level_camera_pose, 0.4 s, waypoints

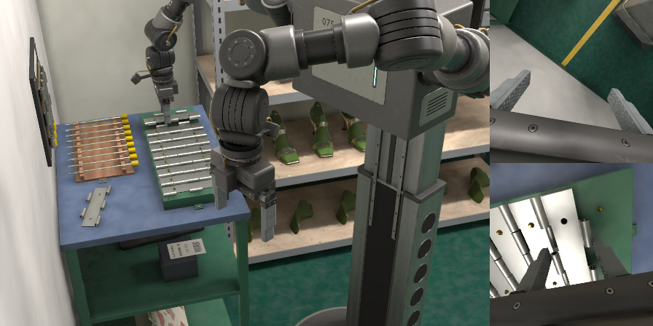R -280 1039 1925, 0 100 0, -26 0 97, 60. L -17 690 909, 0 100 0, 66 0 -75, 110. Base. Camera 1105, -1 54 84, 100 2 0
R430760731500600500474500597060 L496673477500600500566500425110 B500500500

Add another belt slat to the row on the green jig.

R430762731500600500474500597054
